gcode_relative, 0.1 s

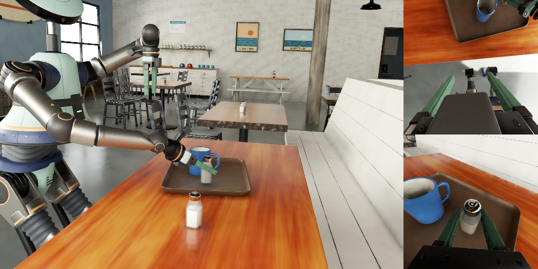R 683 -90 57, 66 56 -50, 64 -77 -1, 44. L 398 105 300, 0 0 -100, 0 -100 0, 80. Camera 882 -1326 439, -18 96 -20, 98 19 3

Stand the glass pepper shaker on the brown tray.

T1 G91 G1 X0.0 Y0.0 Z0.0 A0.0 B0.0 C0.0 S38.0
